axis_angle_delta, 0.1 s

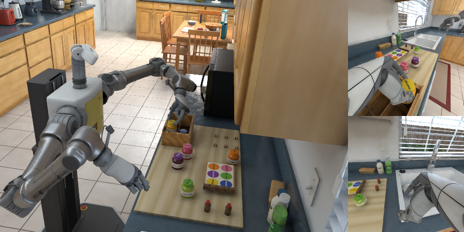R 487 -540 223, 24 44 -86, 88 -47 0, 31, tips 13 18 134, 17 83 135, 7 47 81, -11 43 72. L 498 98 134, -38 -45 -81, -76 65 0, 21, tips 14 -25 134, 17 -75 135, 7 -48 68, -11 -47 60. Base. Camera 706 -1369 907, -12 89 -45, 98 16 6

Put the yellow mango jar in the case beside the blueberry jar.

right position: 0.0 0.0 0.0; gripper: 3.1; thumb: 0.0 0.0 0.0; index: 0.0 0.0 0.0; middle: 0.0 -0.1 0.0; ring: 0.0 0.0 0.0
left position: 0.0 0.1 -2.8; rotation: 0.51 -0.72 0.47 0.1; gripper: 0.6; thumb: 0.1 -2.0 -0.5; index: 0.2 1.9 -0.5; middle: 0.0 0.0 0.0; ring: 0.0 0.1 0.0
base: 0.0 0.0 0.0
